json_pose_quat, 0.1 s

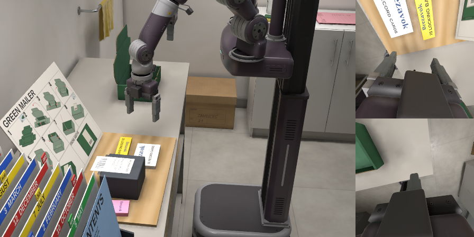R 377 -246 149, 1 0 -100, -8 -100 0, 0. L 411 419 108, -1 -2 -100, 89 -45 0, 94. Base. Camera 205 1858 881, 5 -88 -48, -100 -7 2
{"right": {"position": [0.377, -0.246, 0.149], "rotation": [0.002, -0.999, 0.038, -0.004], "gripper": 0.000}, "left": {"position": [0.411, 0.419, 0.108], "rotation": [0.008, 0.851, 0.526, -0.009], "gripper": 0.094}, "base": [0.000, 0.000, 0.000]}

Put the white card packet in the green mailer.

{"right": {"position": [0.376, -0.246, 0.149], "rotation": [0.001, -0.999, 0.037, -0.004]}, "left": {"position": [0.396, 0.475, 0.107], "rotation": [0.001, 0.791, 0.612, -0.006]}}
